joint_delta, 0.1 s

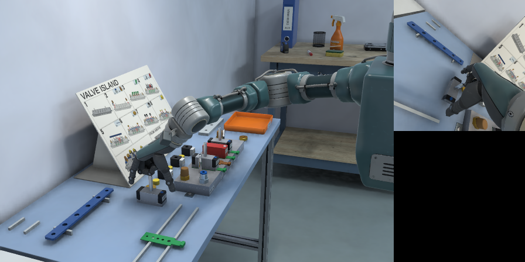R joints 76 24 -86 95 42 -74 70, 603 34 54, 1 1 -100, 100 10 1, 72, tips 15 -12 123, 16 105 124, 6 44 77, -10 40 66, -22 40 59. Torso joints 632. Base. Camera 51 859 556, 42 -84 -34, -89 -45 -1

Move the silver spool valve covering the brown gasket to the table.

R500500500500500500500501t500500499i500500500m500500495l500500500 B500500500
